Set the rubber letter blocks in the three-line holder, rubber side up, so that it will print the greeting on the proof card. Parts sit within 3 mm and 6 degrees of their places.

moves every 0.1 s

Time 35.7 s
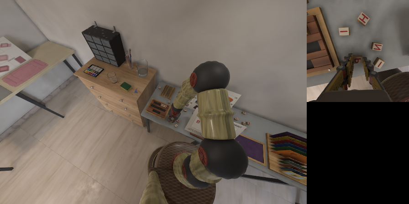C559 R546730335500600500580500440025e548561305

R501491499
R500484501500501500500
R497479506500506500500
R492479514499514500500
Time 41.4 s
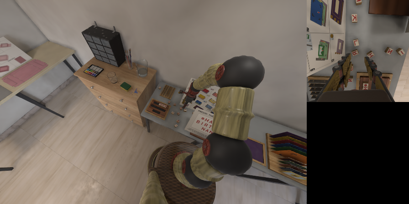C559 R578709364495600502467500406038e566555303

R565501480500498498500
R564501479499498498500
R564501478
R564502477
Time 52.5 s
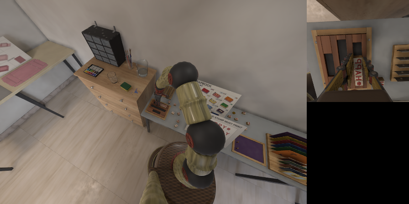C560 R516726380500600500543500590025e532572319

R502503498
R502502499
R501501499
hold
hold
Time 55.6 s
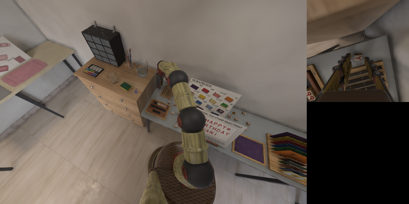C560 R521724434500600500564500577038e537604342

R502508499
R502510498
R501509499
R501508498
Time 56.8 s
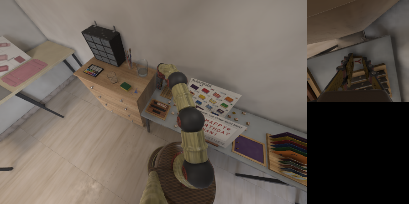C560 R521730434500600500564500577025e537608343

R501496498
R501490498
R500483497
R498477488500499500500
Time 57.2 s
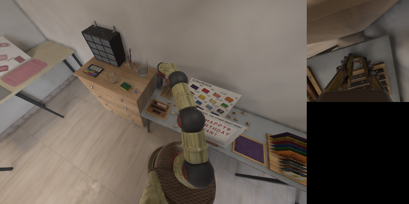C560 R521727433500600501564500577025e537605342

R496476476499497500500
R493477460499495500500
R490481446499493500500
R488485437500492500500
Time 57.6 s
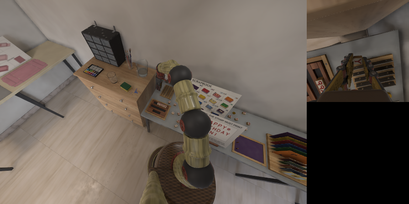C560 R518719418500600501559499581025e535588333

R488487435499491500500
R487490436498491500500
R488493439498492500500
R491501449499494500500
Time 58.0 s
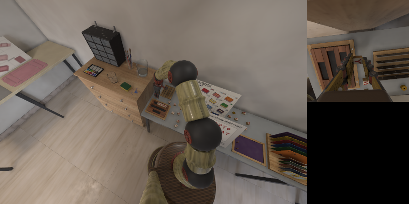C560 R513715393500600501548499588025e532571320

R494508462499495500500
R497513478
R499513492
R500508497
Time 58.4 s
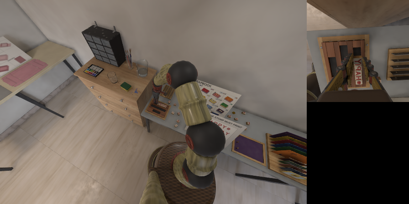C559 R511720383501600500544500590025e531571318

R501502498
hold
hold
hold
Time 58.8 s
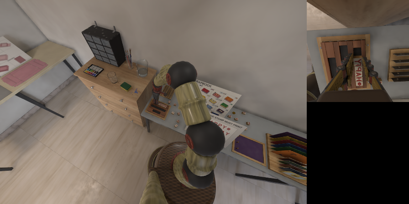C560 R511721382500600500544500590025e530571318

hold
R500499500500499500500
R499500499501499499500
R499501498501499498500
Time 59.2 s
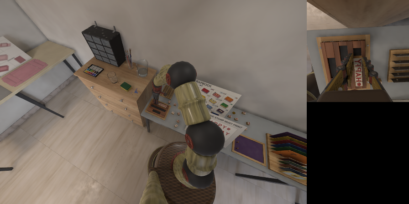C560 R511721382501600500544500590025e530571318

R500502498
R501503499
R501504499
R501504499
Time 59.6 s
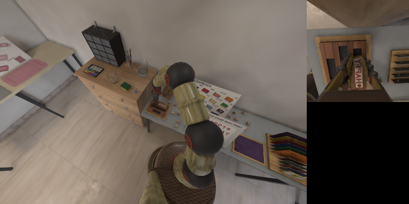C560 R511724382502600501543499590025e529572318

R501504499
R501504499
R501504499
R501504499
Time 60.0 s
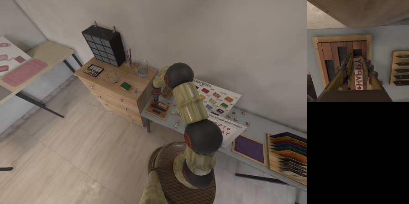C560 R511726382502600501543499590025e529574319

R502504498
R502503498
hold
hold
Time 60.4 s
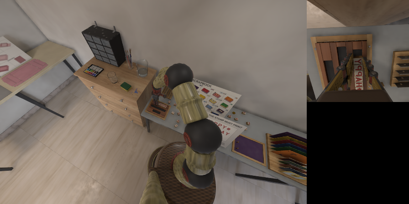C560 R511728382502600501543498590025e529575320

R501500499500500500510
R501500499500500500506
hold
hold
hold
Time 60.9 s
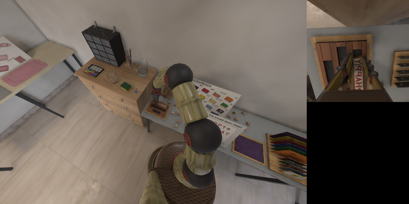C560 R511728382502600500543499590028e529575320

hold
R500497498
R500490498
R502483499501500500507
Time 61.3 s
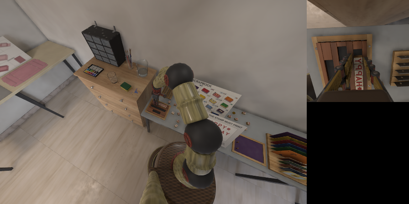C560 R511726382502600501543499590031e529574319

R509477500
R520478501
R535483504499499501500
R548490506
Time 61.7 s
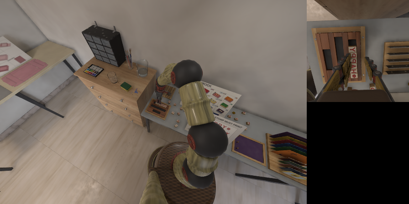C559 R522718384501600501542499591038e535569317

R556494508499499501500
R556497507
R546503505500499500500
R532509502
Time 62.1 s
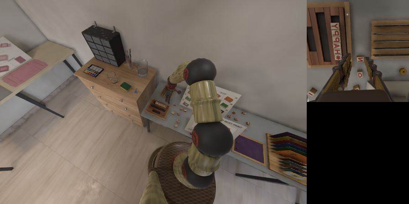C560 R542719387500600500541500591038e546569319

R517514500
R506514500
R501508499
hold
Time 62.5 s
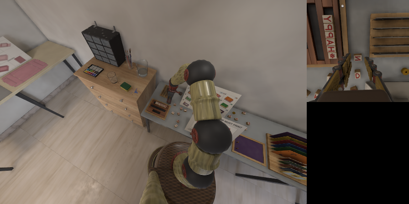C560 R545724387500600500541500591038e549572321

hold
hold
hold
R501500500
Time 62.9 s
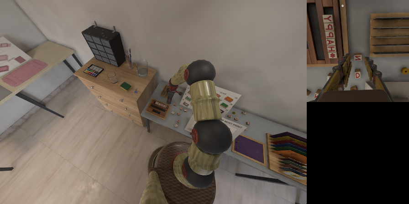C560 R545724387501600500541500591038e548572321

R501503500500500501500
R502507499
R502510498
R501511499
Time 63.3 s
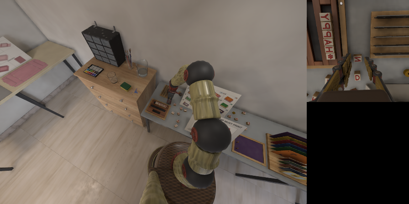C560 R545728387500600500541500591038e549574323

R500509499
R500505499500500500482
hold
R501499499
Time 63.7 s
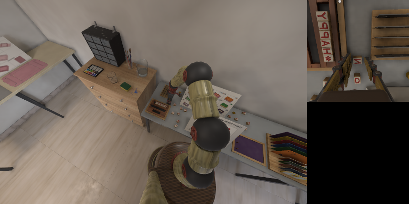C560 R545730387500600500541500591037e549577324

hold
hold
hold
hold
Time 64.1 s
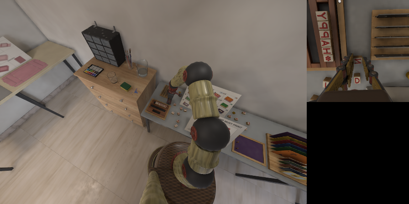C560 R545730387500600500541500591025e549577324

hold
hold
R501492498
R500485498
R496478494
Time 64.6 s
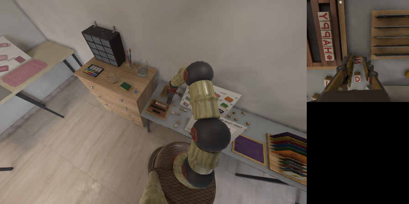C560 R545728386500600500541500591025e549575323

R489476487
R480477475500501500500
R471480466
R465484459
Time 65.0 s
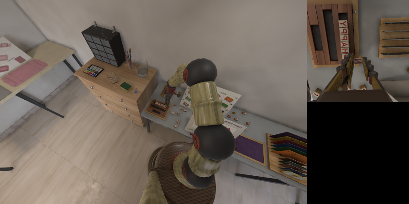C560 R537719378500600501542499591025e544566314

R463486456499501501500
R464490457
R467493461499501501500
R475501470e485496493
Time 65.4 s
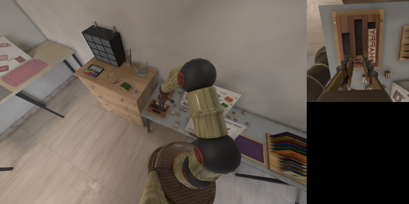C559 R522715361500600501543499590025e537558305

R483508478
R491513488
R497513495
R500507499
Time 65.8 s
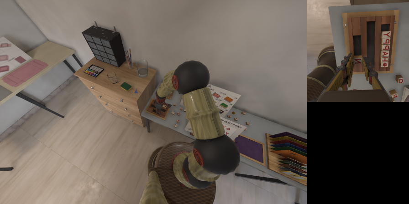C559 R517721355500600500543501590025e533561305

R501501499
hold
hold
hold
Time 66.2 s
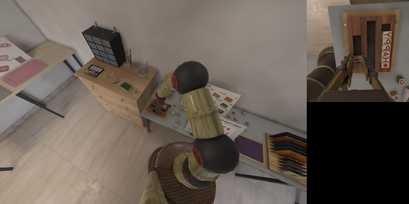C559 R517721355499600500543500590025e533561306

hold
R501499499
R500500499
R500501498
R500503499501501499500
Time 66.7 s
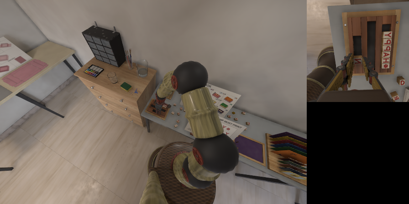C559 R517722355499600500543501590025e533562306

R501504499
R501504499500500500500
R501504499
R501504499
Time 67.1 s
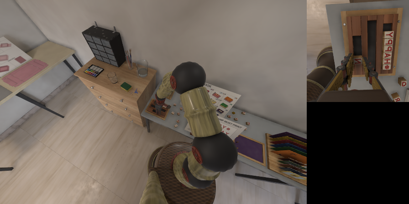C559 R517725355500600500544500590025e532563307

R501504499
R501504499
R501504498
R502504498
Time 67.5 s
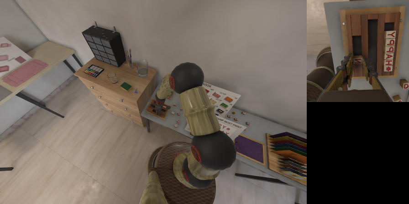C559 R517727355500600500544500590025e532565308

R502503498
R502502498
hold
hold
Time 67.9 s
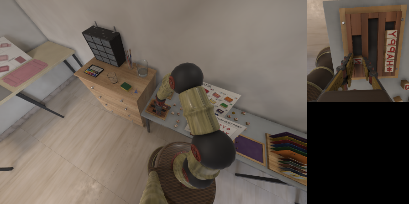C559 R517728355500600500544500590025e532566309

R501501499500500500510
R501501499500500500506
hold
hold
hold
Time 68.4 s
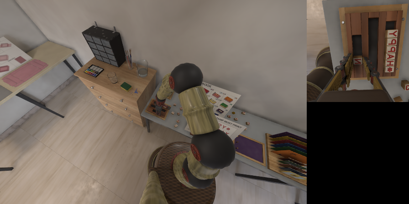C559 R517729355500600500544500590033e532566310

hold
hold
hold
R500496499
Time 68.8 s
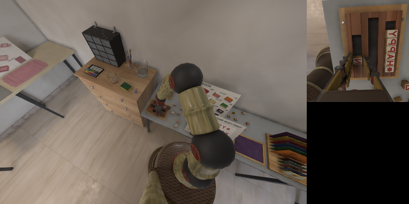C559 R517729355500600500544500590031e532566309

R500489499
R503480499500500500507
R513472499
R526467501501500501500
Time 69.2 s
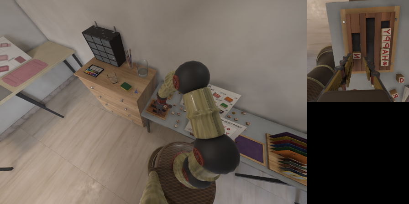C560 R521720355500600500544500590032e534561305

R543468503
R557473503
R565479504499501500500
R567484505
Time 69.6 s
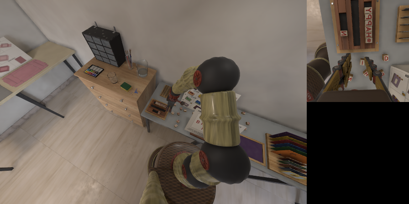C559 R544710357498600501544500590038e547553300

R569489505
R569492503
R570493502
R570494501500499498500
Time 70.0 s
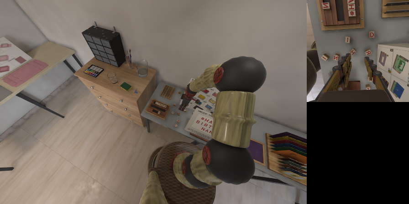C559 R572707359498600501544501590038e562552298

R570496499
R570498496
R570500492500499498500
R569502486500498498500
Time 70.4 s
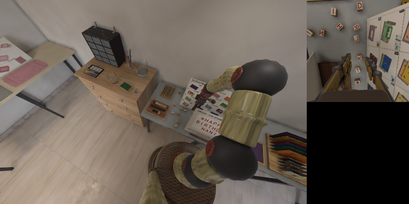C559 R601707357498600501543500590038e575554298

R567503481500497498500
R565504475500496499500
R563504473500494498500
R563503472499492498500
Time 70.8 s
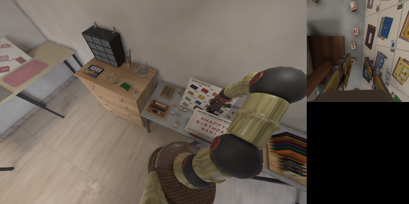C559 R628709347499600501536500593038e589557294

R562501473499490498500
R563500475500489498500
R563501477500489498500
R564502478499489499500
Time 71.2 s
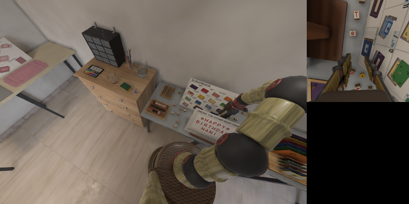C559 R655709337499600501521500598038e603561290

R564504479499489499500
R564508480499490499500
R562514481500491498500
R559520483500492498500
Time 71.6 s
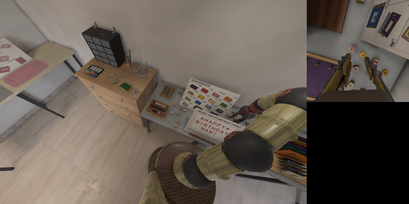C559 R681714330499600500507500600038e618570287

R549524486500494499500
R537523490500496499500
R520520494
R508515497
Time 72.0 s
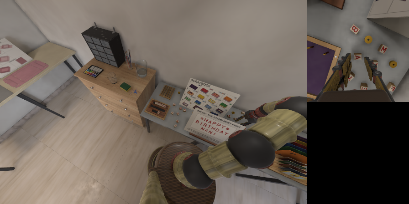C559 R694724326499600500502500600038e628582286

R501508499
hold
hold
hold
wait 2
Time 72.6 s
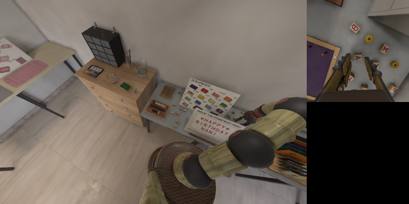C559 R695725326500600500502500600038e630583287

R497498499
hold
hold
hold
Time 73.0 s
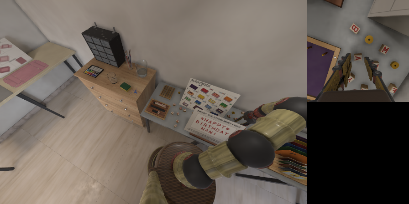C559 R694725326500600500502500600038e629583287

R499499500
R499502500
R499506500
R499509500
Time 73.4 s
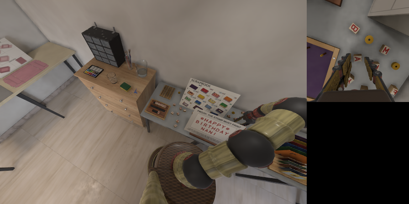C559 R694727326500600500502500600038e630584287

R499510500
R499508499
R499505499500500500482
hold
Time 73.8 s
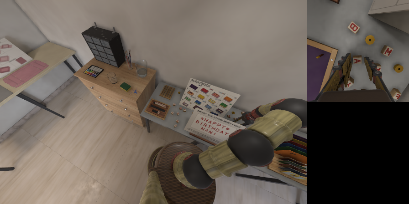C559 R694731327500600500502500600038e631587288

hold
hold
hold
hold
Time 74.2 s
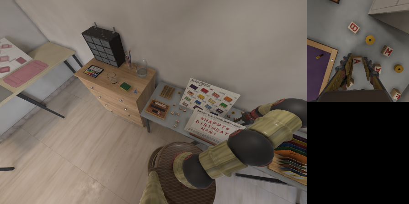C559 R694731327500600500502500600026e631587288

hold
hold
R499497499
R499492499
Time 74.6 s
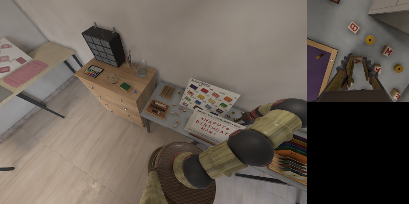C559 R694731327500600500502500600025e631587288

R497485499
R489481500
R477481501
R461481504
